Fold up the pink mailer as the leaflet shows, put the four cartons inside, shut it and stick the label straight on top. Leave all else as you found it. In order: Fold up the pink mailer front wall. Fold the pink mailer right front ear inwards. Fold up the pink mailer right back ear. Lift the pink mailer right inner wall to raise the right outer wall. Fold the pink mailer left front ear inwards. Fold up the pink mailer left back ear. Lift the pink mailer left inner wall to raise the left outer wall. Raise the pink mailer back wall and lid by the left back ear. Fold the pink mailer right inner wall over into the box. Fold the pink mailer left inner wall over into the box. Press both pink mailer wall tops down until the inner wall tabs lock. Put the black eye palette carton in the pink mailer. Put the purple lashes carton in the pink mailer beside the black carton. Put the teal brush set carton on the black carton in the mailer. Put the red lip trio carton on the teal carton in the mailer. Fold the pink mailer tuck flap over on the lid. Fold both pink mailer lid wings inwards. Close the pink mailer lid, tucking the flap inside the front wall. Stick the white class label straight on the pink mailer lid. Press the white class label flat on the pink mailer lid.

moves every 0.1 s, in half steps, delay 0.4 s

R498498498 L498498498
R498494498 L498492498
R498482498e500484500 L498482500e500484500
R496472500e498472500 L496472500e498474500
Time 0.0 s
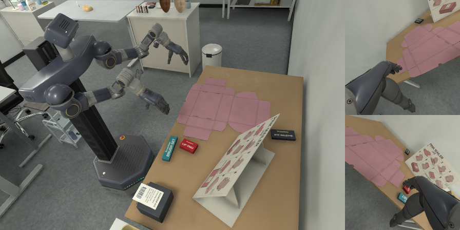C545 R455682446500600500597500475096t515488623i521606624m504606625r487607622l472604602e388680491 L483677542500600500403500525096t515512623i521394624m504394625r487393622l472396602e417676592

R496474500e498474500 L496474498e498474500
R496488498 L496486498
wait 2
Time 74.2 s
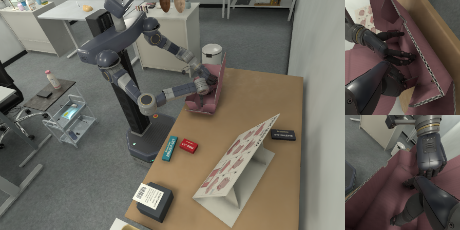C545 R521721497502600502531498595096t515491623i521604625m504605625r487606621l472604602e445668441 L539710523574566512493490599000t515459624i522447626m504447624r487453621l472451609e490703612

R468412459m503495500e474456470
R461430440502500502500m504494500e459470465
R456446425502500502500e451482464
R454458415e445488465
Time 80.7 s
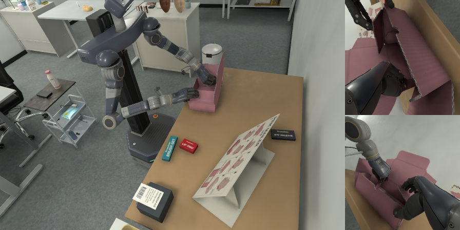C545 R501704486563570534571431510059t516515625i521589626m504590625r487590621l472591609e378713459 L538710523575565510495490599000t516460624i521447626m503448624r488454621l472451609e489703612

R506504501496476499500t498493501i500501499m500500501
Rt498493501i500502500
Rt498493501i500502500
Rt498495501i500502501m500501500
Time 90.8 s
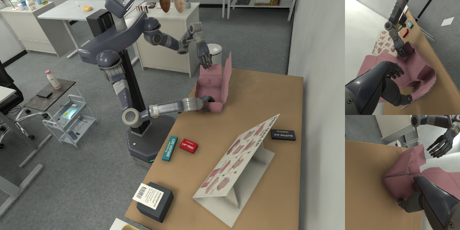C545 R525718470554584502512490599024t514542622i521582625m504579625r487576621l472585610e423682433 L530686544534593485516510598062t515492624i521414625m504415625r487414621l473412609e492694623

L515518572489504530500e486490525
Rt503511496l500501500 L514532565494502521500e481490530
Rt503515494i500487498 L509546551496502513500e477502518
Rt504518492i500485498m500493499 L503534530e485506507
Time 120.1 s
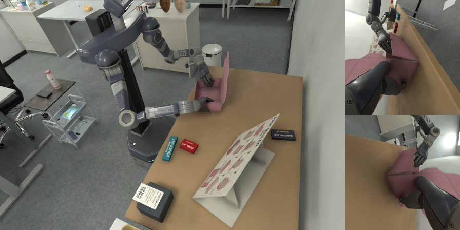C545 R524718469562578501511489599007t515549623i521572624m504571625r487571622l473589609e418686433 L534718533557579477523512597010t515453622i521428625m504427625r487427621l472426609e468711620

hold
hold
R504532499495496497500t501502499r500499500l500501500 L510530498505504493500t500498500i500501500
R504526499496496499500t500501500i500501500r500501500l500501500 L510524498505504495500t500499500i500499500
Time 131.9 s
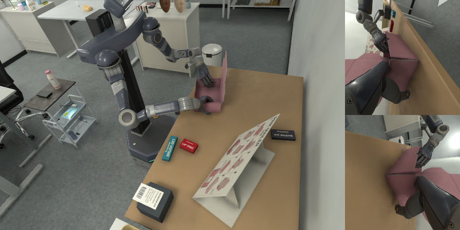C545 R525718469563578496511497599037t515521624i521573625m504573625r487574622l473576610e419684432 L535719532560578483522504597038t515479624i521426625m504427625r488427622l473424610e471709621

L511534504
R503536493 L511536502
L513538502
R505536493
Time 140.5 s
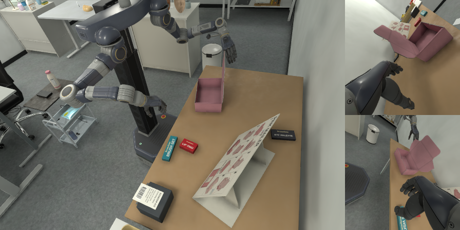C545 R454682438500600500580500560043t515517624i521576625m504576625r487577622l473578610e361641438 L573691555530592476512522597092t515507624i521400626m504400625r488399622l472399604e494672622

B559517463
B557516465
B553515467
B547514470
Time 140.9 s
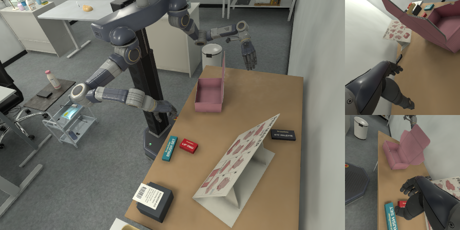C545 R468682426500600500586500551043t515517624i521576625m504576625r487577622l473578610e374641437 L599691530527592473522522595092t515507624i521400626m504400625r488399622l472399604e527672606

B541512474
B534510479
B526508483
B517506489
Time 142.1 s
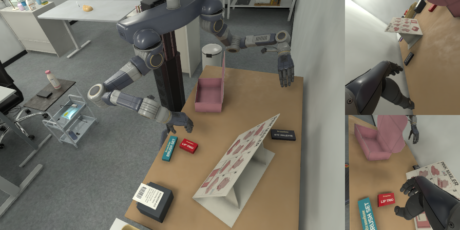C545 R484682406500600500594500535043t515517624i521576625m504576625r487577622l473578610e396641433 L632690486522592468538522590092t515507624i521400626m504400625r488399622l472399604e578672570

hold
L489506462505498504500
L479514424510494508500
L476518407512494509500
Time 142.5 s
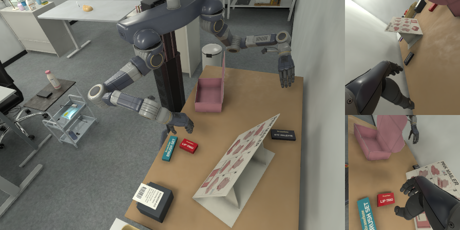C545 R485682406500600500594500535043t515517624i521576625m504576625r487577622l473578610e396641432 L632691485522592469538522590092t515507624i521400626m504400625r488399622l472399604e578672569

L475518410511494507500
L475516412510494508500e541484452
L475516412510494508500
L476516411510494508500
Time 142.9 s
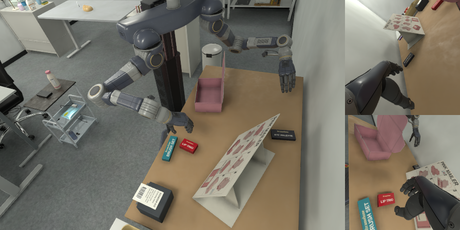C545 R485682406500600500594500535043t515517624i521576625m504576625r487577622l473578610e396641432 L629693475519595474535519592092t515507624i521400626m504400625r488399622l472399604e582671566

L476516411510494508500
L476516411510494508500
L475516412510494508500
L475516412510494508500e522470416
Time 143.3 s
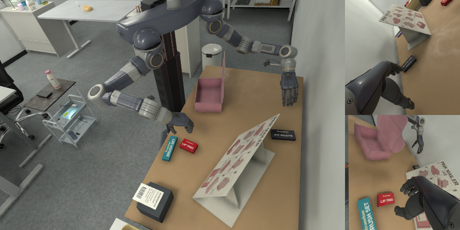C545 R485682406500600500594500535043t515517624i521576625m504576625r487577622l473578610e396641432 L624697455513598483530512595092t515507624i521400626m504400625r488399622l472399604e591668554

L476516411510492508500
L477518413511492510500
L479516419508494509500
L486508450505496504500
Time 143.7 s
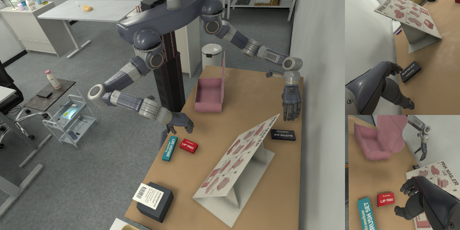C545 R485682406500600500594500535043t515517624i521576625m504576625r487577622l473578610e396641432 L619701435507599492525506597092t515507624i521400626m504400625r488399622l472399604e597664537

hold
hold
hold
hold
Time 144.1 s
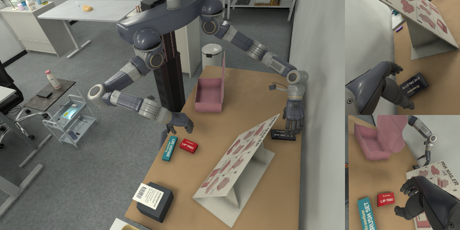C545 R485682406500600500594500535043t515517624i521576625m504576625r487577622l473578610e396641433 L613705416500600500520500598092t515507624i521400626m504400625r488399622l472399604e598657517

hold
L500500500
L501500502
hold
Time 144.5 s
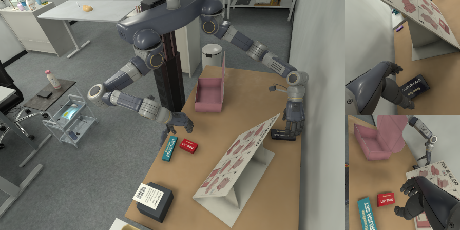C545 R485682406500600500594500535043t515517624i521576625m504576625r487577622l473578610e396641433 L613705416500600500519500598092t515507624i521400626m504400625r488399622l472399604e598656515

hold
L500530504t500492500i500507500m500508500r500508500l500502501
L500558504500502500500t500488500i500511500m500512500r500511500l500505503
L499558505t500489500i500510499m500512500r500511500l500505503
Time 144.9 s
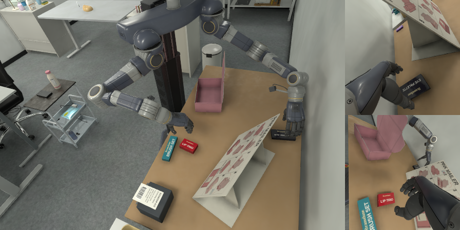C545 R485682406500600500594500535043t515517624i521576625m504576625r487577622l473578610e396641433 L614705416500600500519500598092t515507624i521400626m504400625r488399622l472399604e598656515

L499542503t500497500i500502500m500505500r500504500l501508503
L499534503t500497500i500503500m500503500r500504500l500504502
L499528503t500495500l500505502e496502493
L499514503t500499500i500501500
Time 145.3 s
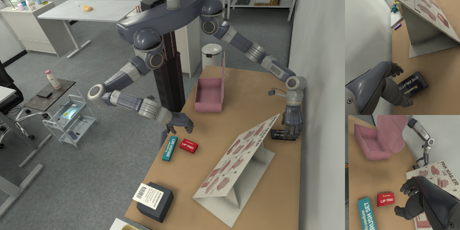C545 R485682406500600500594500535043t515517624i521576625m504576625r487577622l473578610e396641433 L614714416500600500520500598073t515497625i521409626m504409625r488408622l472402606e596658514

Lt500496500i500501500m500502500
Lt501488500i500506500m500504500
Lt500499500i500500499m500501500
Lt500504500i500499500m500498500
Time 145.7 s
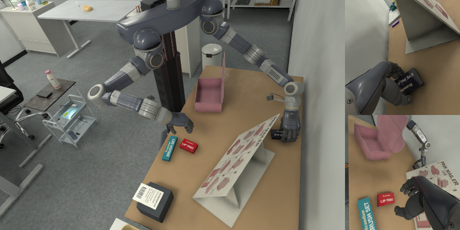C545 R485682406500600500594500535043t515517624i521576625m504576625r487577622l473578610e396641433 L614721416500600500520500598064t515492625i521413626m504413625r488413622l472409609e594661513

Lt500507500i500498500
hold
hold
hold
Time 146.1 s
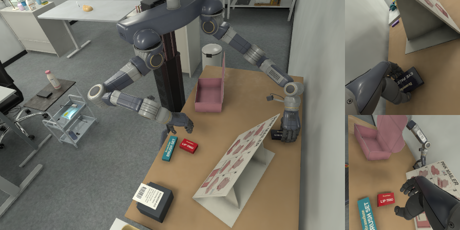C545 R485682406500600500594500535043t515517624i521576625m504576625r487577622l473578610e396641433 L614721416500600500520500598057t515488625i521415625m504416625r488413622l472411609e594660513

Lt500497500i500504500m500505500r500505500l500503500
hold
Li500505500m500505500r500505500l500503500
Lt500497500i500505500m500505500r500505500l500504500
Lt500497500i500505500m500505500r500505500
Li500505500m500505500r500505500l500503500
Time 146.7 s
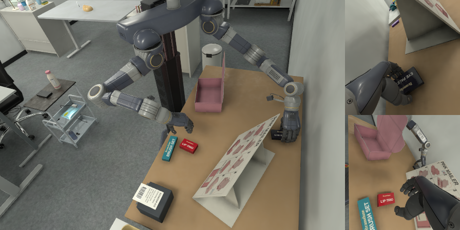C545 R485682406500600500594500535043t515517624i521576625m504576625r487577622l473578610e396641433 L614721416500600500520500598063t515492625i521415626m504415625r488414622l473412610e594660513

Lt500499500i500501500m500501500r500505500l500506500
Lt500493499i500502499m500501499r500501500
Lt500486498i500505499m500501499r500501499
Lt500484498i500506499m500503499r500502499
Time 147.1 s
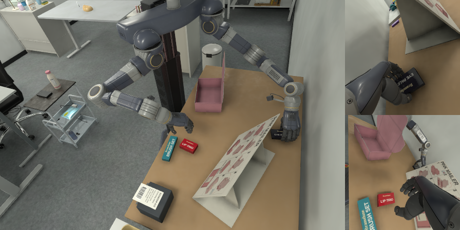C545 R485682406500600500594500535043t515517624i521576625m504576625r487577622l473578610e396641433 L614721416500600500520500598054t515490625i521420626m504421626r488421622l473418610e594660513

Lt500485498i500509499m500506499r500502499l500501500
Lr500502500l500503500
hold
Lt499485498
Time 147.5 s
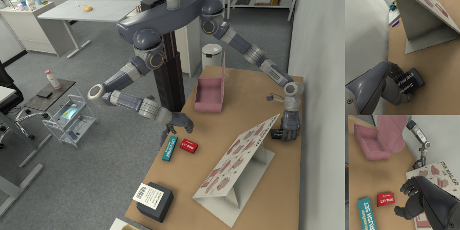C545 R485682406500600500594500535043t515517624i521576625m504576625r487577622l473578610e396641433 L614721416500600500520500598052t516488624i521421625m504421625r488422622l473423610e594660513

hold
L499480505498502501500
L498452513
L500438531497504499500
L501444556496510500500
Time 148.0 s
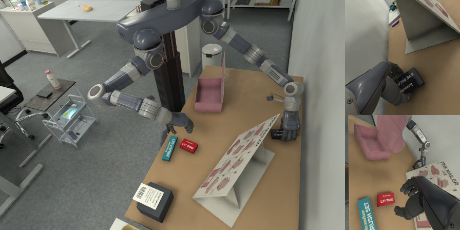C545 R485682406500600500594500535043t515517624i521576625m504576625r487577622l473578610e396641433 L614721416500600500520500598050t516488624i521422625m504422625r488422622l473426610e594661513

L502454576494514501500
L504460587491516501500e503514578
L501464591491518501500e499514578
L501464591491518501500e493514572
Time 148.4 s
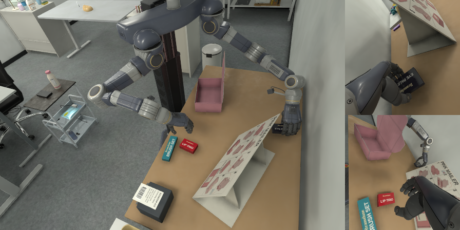C545 R485682406500600500594500535043t515517624i521576625m504576625r487577622l473578610e396641433 L614711421500600498523501597050t515488624i521422625m504422625r487422622l473426610e597660518

L502466592492518502500e488512566
L504466591492518502500e486508562
L507472592491518505500
L514480592492518510500
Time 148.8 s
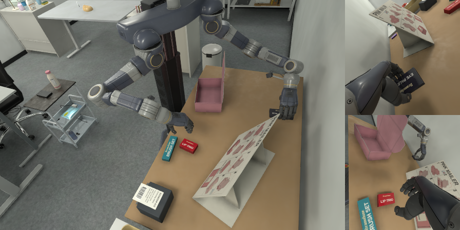C545 R485682406500600500594500535043t515517624i521576625m504576625r487577622l473578610e396641433 L614702439500600492535508593050t515488624i521422625m504422625r487422622l473426610e597663535

L520486593491520512500
L524490593493520516500
L519492573494514513500
L510496536497508507500
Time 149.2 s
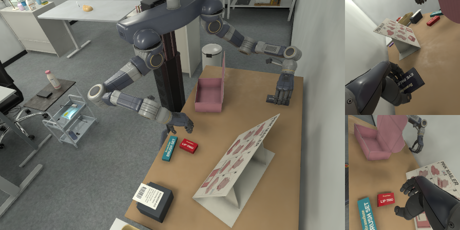C545 R485682406500600500594500535043t515517624i521576625m504576625r487577622l473578610e396641433 L616696459496599485547515587050t515488624i521422625m504422625r487422622l473426610e594666549

hold
hold
hold
hold
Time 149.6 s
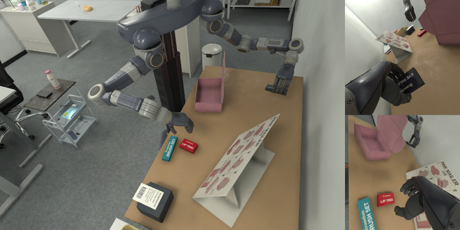C545 R485682406500600500594500535043t515517624i521576625m504576625r487577622l473578610e396641432 L620694476485597481555524580050t515488624i521422625m504422625r487422622l473426610e592666556

hold
L498500501
hold
L498500501
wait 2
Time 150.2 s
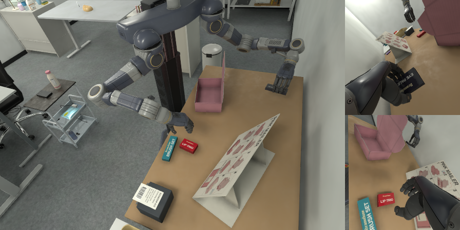C545 R485682406500600500594500535043t515517624i521576625m504576625r487577622l473578610e396641432 L620694476485597481555524580050t515488624i521422625m504422625r487422622l473426610e592666556

hold
B497498506
B491495517
B485490530
B480487542
B475483552
B471481559
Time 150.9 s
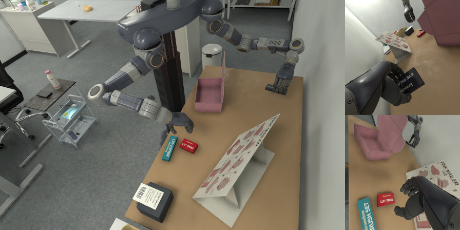C545 R485682406500600500593500536043t515517624i521576625m504576625r487577622l473578610e396641432 L620694477485597481555524580050t515488624i521422625m504422625r487422622l473426610e591666557

B468478566
B466476571
B464475574
R498500499 B464475575
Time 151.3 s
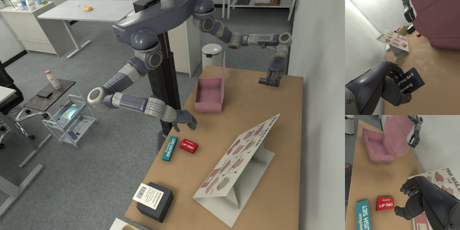C545 R489682410500600500588500547043t515517624i521576625m504576625r487577622l473578610e398641425 L614694496487597480545524586050t515488624i521422625m504422625r487422622l473426610e576666573

B465476574
B467477570
B469479565
B472481558
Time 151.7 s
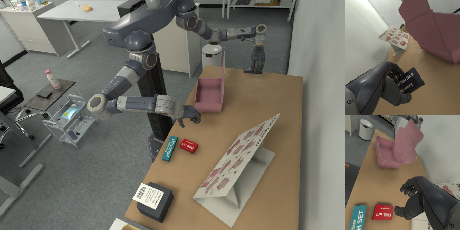C545 R495682417500600500576500565043t515517624i521576625m504576625r487577622l473578610e402641412 L598694528492597477525524594050t515488624i521422625m504422625r487422622l473426610e544666595

B477484549
B482488538
B487492527
B493496515
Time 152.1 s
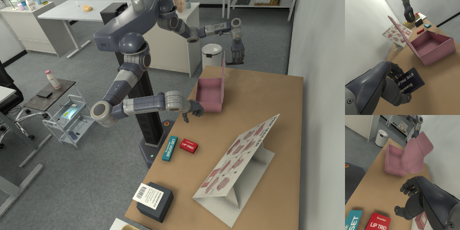C545 R498682426500600500560500580043t515517624i521576625m504576625r487577622l473578610e410641401 L575694557497597476504524597050t515488624i521422625m504422625r487422622l473426610e509666610

hold
hold
hold
hold
